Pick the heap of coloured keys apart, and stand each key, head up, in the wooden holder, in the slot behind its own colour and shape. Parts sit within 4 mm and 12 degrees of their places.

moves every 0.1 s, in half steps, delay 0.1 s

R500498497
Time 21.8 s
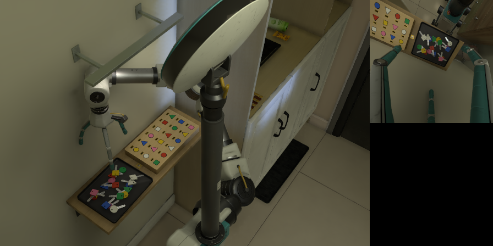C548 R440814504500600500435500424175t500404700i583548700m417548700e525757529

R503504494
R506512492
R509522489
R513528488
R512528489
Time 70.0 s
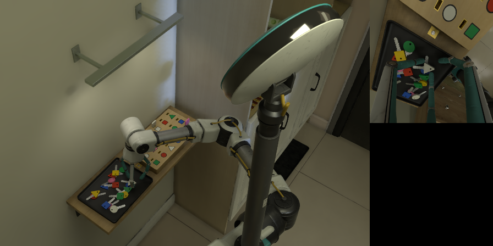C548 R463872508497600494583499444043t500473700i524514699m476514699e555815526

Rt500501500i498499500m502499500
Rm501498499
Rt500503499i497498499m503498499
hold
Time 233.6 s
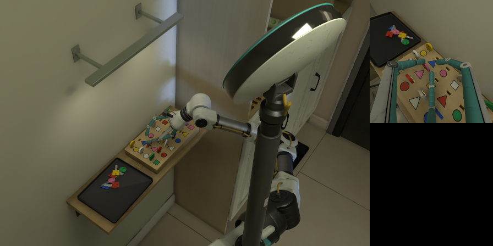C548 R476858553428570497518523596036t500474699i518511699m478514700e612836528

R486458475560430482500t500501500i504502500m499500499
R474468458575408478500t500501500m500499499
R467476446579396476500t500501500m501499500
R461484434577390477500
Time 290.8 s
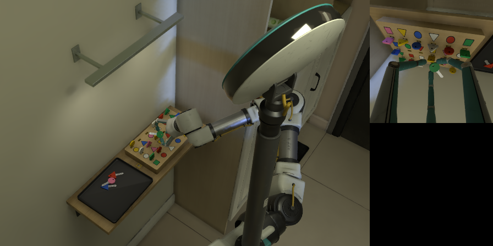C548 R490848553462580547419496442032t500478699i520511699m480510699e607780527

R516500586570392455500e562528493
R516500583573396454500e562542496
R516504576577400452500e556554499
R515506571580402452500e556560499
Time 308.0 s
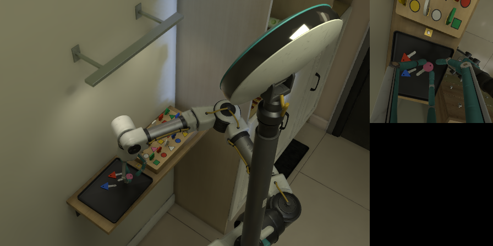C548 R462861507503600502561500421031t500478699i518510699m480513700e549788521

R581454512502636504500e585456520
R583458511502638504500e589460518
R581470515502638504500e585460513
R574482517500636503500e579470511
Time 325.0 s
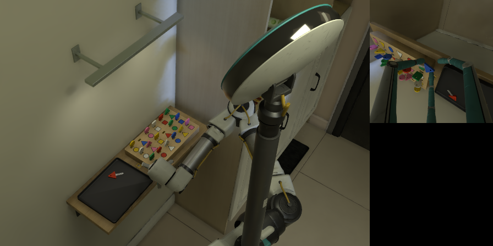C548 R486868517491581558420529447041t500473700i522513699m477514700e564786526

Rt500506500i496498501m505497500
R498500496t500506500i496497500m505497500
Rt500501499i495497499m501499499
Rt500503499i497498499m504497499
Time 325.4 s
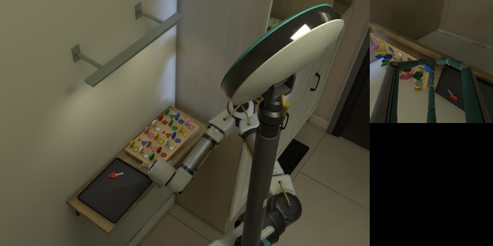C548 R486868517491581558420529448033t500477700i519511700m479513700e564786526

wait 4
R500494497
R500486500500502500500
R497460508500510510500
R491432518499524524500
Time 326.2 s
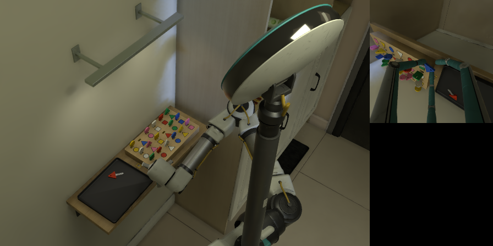C548 R485867517492581558419529449031t500477700i516510699m480513700e563786526

R485422534496544549500
R479428549492564571500
R472442566488576588500e565528523
R465452578483580594500m502496499
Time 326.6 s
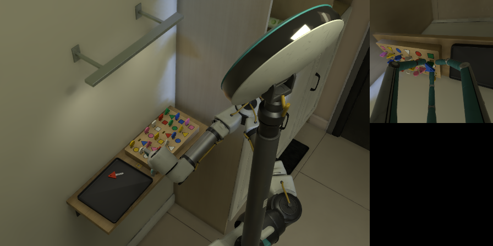C548 R482856523484579559404501473031t500477700i516510699m480513700e570785527

R461462588478578598500
R459470594475578598500
R459482596469576599500e560576519
R460490595465574598500e554580515
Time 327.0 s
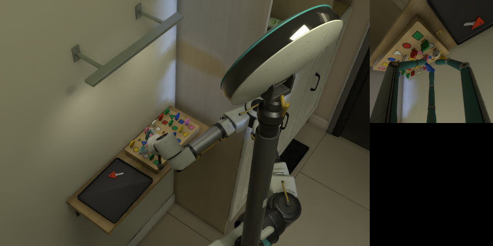C548 R475849539469573560417448521031t500477700i516510699m480513700e580794531

R462498589462570599500e552586511
R466506580458568598500e547594507
R473514564452564599500e548598503
R479518549451558593500e548596498
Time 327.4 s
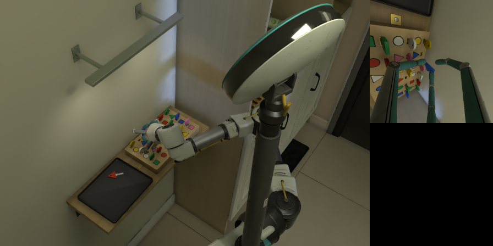C548 R467849554454565560473425561031t500477700i516510699m480513700e587807533

R488522531461544573500
R495522514475528548500
R498518503
R498512499
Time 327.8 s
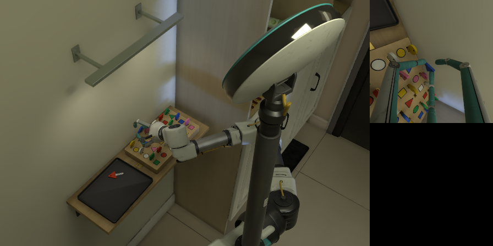C548 R465853559444558559518439577031t500477700i516510699m480513700e593821533

hold
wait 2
R500498497500500500500
hold
hold
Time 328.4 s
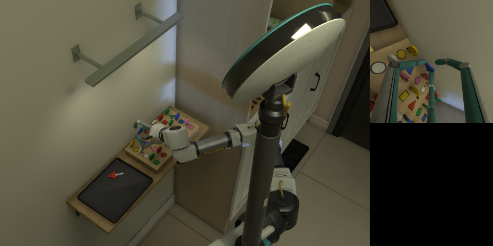C548 R464854560443557559521440577031t500477700i516510699m480513700e594823533

R500496497495502494500t500504499m504495498
R498496496491506486500i499499499
R495494496485508479500
R495496494485508477500
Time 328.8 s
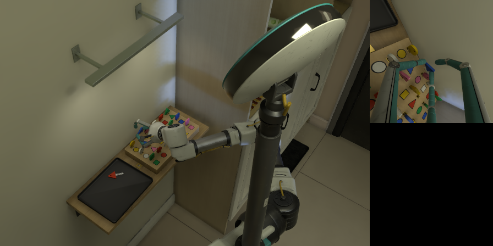C548 R465854560447561558519442579030t500477700i516509698m480512700e593822533

R498498496
R499504494494502491500m503495499
R501508498
R500508497e504498501
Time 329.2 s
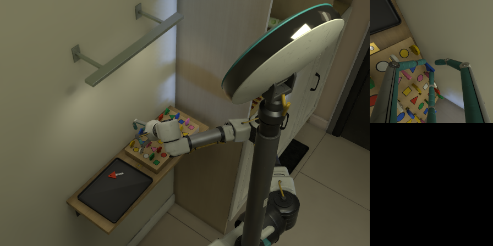C548 R465855559454569556517445582030t500477700i515509698m480512700e587818533

R500506497
hold
hold
hold
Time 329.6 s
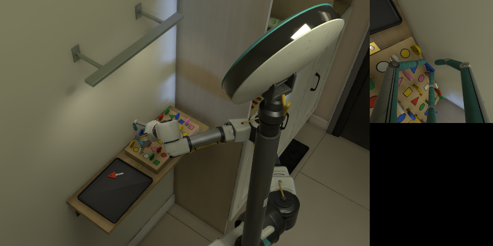C548 R465856559455569556516445582030t500477700i515509698m480512700e587818533

R500500497
hold
R496502492508500493500
R492502487514502488500
R489502485517502483500
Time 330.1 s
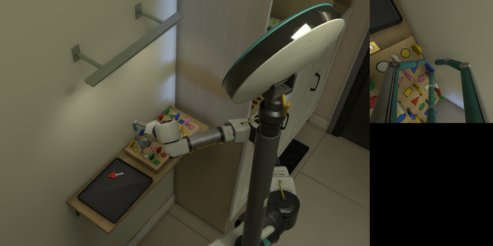C548 R465857559456569557516443581030t500477700i515509698m480512700e586818533

R491502486515502483500
R494500491
hold
hold
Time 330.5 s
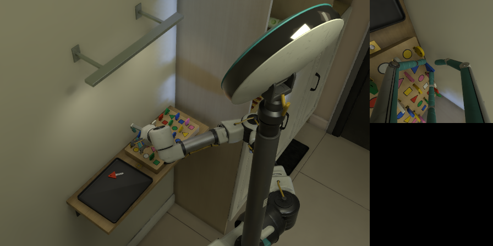C548 R464858558462568563511436576030t500477700i515509698m480512700e580817533

hold
Rt500502499m502498499
R501496496t500499500m501500500
R502494491i501501500m499500500
R504488488501500498500t500498500i502501500m498500500
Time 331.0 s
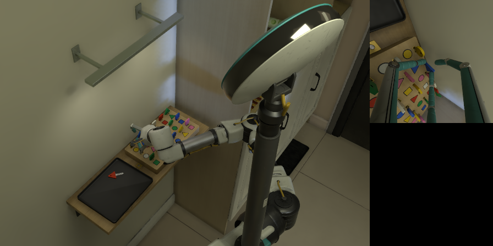C548 R464858558462568563511436576031t500476699i515509698m479513700e579817532

R504476478500494493500t500498500i503501500m497501500
R502466464497486483500t500497500i503502500
R484466441490468463500t500497500i506504501m497502500
R464474421483452445500i506504501e432430488
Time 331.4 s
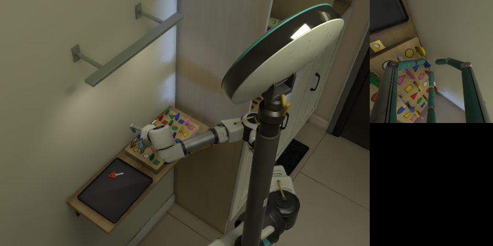C548 R464855555463570561507436577037t500474700i518510698m477514700e579815533

R443488406478442439500e411432479
R433502399477438443500e397446471
R429514398475440449500m501499499e394466465
R426524398475442457500e394480459
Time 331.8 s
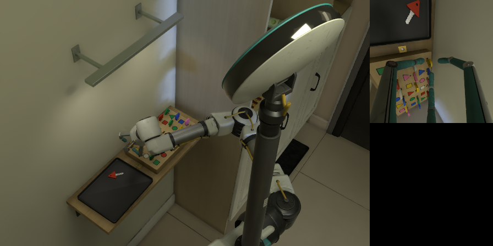C548 R457854540472586543464449578044t500472700i524514699m475515700e565804530

R423532402472440460500
R427540407468438462500i501500500
R432544420463432463500
R444548434459430468500
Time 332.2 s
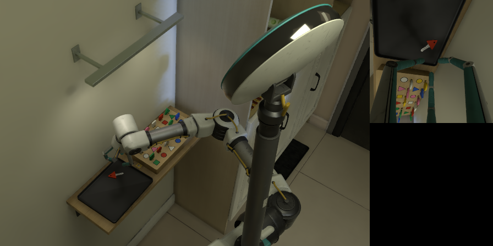C548 R444861520486598517425478562043t500472700i524514699m476514699e542802519

R463542456468448479500
R482530477483470490500
R496516492
R501508498
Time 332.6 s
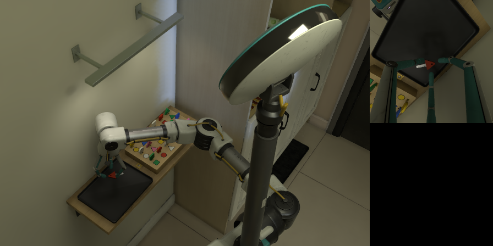C548 R438868512496600498409497542044t500472700i525514699m476514699e533805513

R501504498500500500500
hold
hold
hold
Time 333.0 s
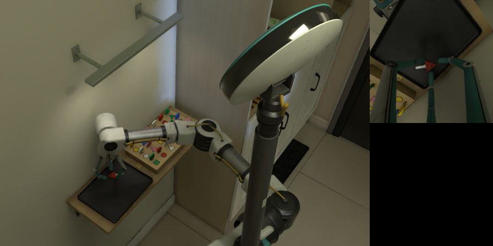C548 R438869512496600497409498540044t500472700i525514699m476514699e533806513

hold
hold
hold
R500504497
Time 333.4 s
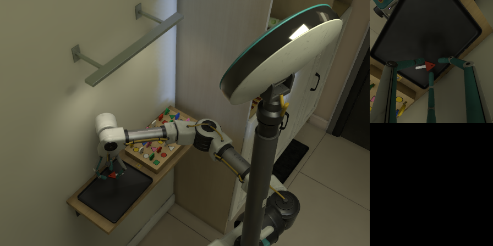C548 R438869512496600497409498541044t500472700i525514699m476514699e533806513

R498510496
R498516496
R501518496
R501516496
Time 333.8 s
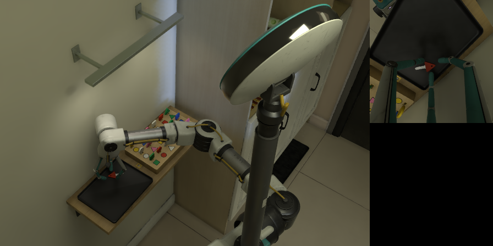C548 R438871512496600497409498541044t500472700i525514699m476514699e533807513

Rt500503500i498499500m502499500
R501504498t500509500i493497500m507496500
Rt500502500i499500500m501499500
Rt500501500i498499500m502499500
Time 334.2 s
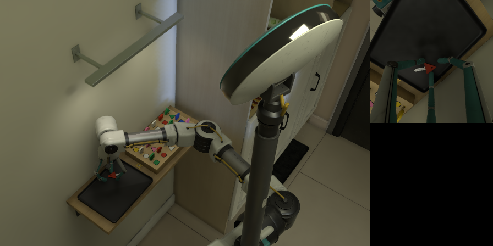C548 R438873512496600497409498541038t500475700i522513699m478513699e533808513

hold
Rt500502500i498499500m503498500
R501498498
R501496498
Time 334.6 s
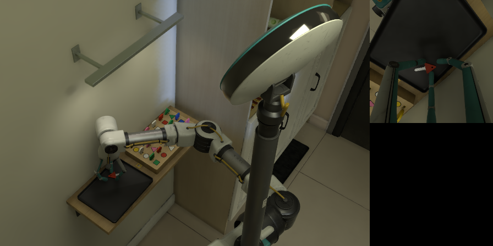C548 R439873512496600497409498541035t500476700i520512699m479513699e533808513

R500492497
R500484497
R500476497
R501468496t500503499i499499500m501497499
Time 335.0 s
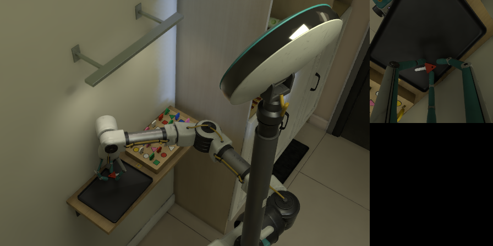C548 R439872512496600497409498541034t500476700i520512699m480512700e533808513

R501466496i498499500m501499500
R501470496
R500478497t500503501i497498501m504499501
Ri497498500e500488497
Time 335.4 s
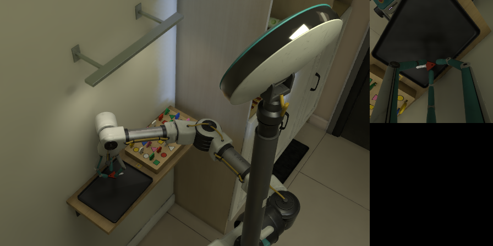C548 R439867512496600497409498541029t500479699i518511699m482510699e533806513

Rt500501500m502499499
Rt500501500m501499500
Rt500501500
Rt500499500i502501500m498501500
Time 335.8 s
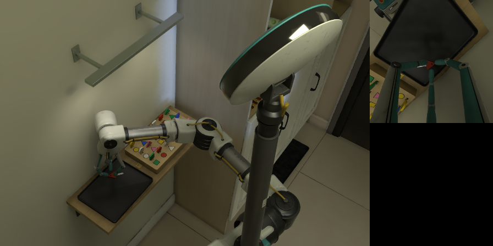C548 R438866512496600497409498541023t500482700i515509699m485509700e533804513

R500492497t500493500i507504500m493504500
R500484497t500489500i509505500m491505500
R500482497t500492500m493504500
hold
hold
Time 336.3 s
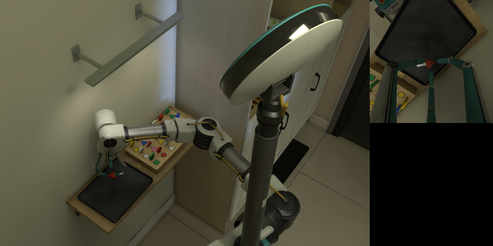C548 R438864512496600497409498541042t500472700i524514699m477514700e533803513

hold
hold
R506482492
R513472489499500502500
R513484492492502511500
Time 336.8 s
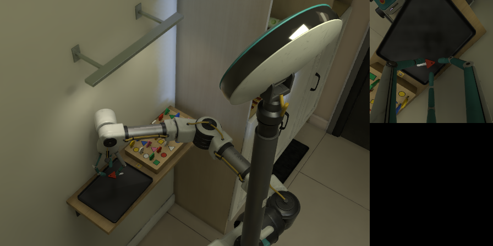C548 R439863512496600497409498541044t500471700i524514699m476514700e533803513

R511512498485502521500
R502538507486502519500
R495546511
R489534505
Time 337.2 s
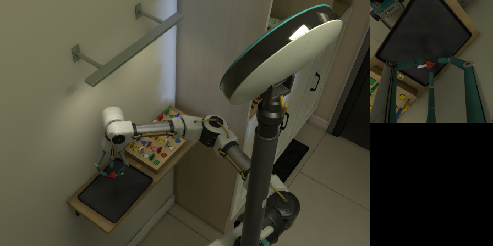C548 R440864512488599491409493542044t500471700i524514699m476514700e540806518

hold
R495506496
hold
hold
